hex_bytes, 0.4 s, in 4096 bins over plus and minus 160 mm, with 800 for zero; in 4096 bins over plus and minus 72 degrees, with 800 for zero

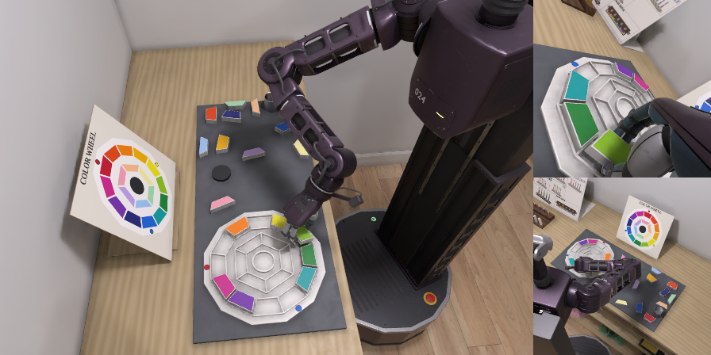R 67 837 452, 0 100 -1, -82 0 -57, 27, tips 13 19 104, 20 59 105, 5 59 105, -9 35 47, -18 35 43. Base. Camera 893, -1 81 59, 100 2 0

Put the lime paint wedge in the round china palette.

7FA80181F800800800D92800800800800800800800800800800800800800800800800800800
